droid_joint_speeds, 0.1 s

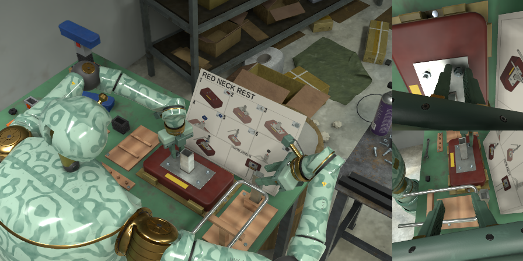R joints 66 63 -41 90 -97 115 -104, 470 -295 261, -7 74 -67, 100 9 -1, 47. L joints 104 15 -118 84 -102 76 113, 513 70 69, 1 -1 -100, 93 -37 1, 21. Torso joints 324. Base. Camera -290 -664 1298, 54 44 -72, 61 -79 -2

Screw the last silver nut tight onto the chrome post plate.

[0.00, 0.00, 0.00, 0.00, 0.00, 0.00, 0.00, 0.58, -0.05, 0.03, 0.07, -0.02, -0.06, 0.06, 1.12, 0.81, 0.000, 0.000, 0.000, 0.00]
